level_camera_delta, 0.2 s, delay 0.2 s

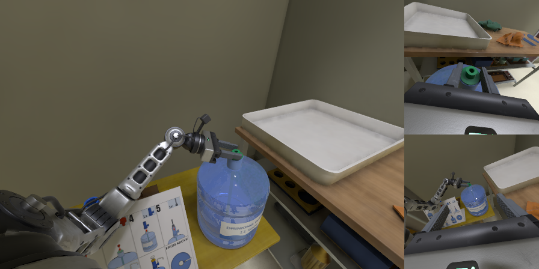R 338 113 20, -35 33 87, 93 11 34, 110. L 113 337 427, 95 30 7, 8 0 -100, 40. Base. Head 34 32. Camera 1266, 0 53 85, 100 0 0

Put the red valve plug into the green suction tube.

R500500500 L498487500500499501500 B500500500 E499500
